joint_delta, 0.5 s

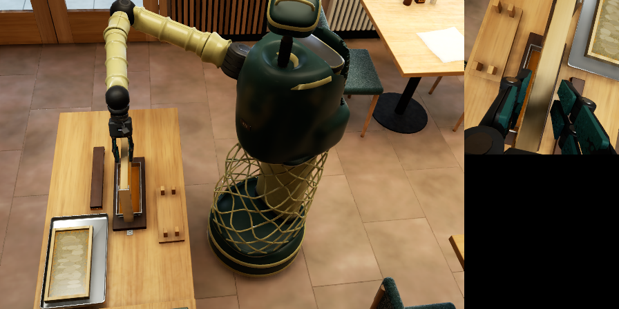R joints 110 58 74 122 99 62 2, 665 -164 244, 20 35 -92, 86 -50 0, 38. Torso joints 646. Base. Camera 1121 913 1622, -44 -47 -77, -78 62 7

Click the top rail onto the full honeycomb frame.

R529506519484543535478528 B500500500
